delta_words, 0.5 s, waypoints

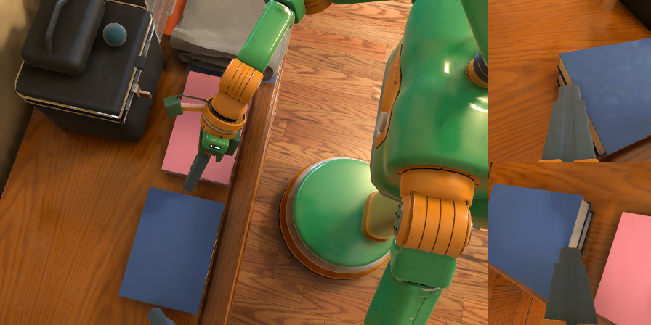R -94 800 180, -40 76 -51, -1 55 84, 0. L -144 806 -49, -63 55 55, 52 -24 82, 0. Camera 879, 0 96 26, 100 0 0

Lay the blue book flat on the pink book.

R left 1 down 9 cw 1 L left 2 down 7 near 1 tipaway 0 open 1
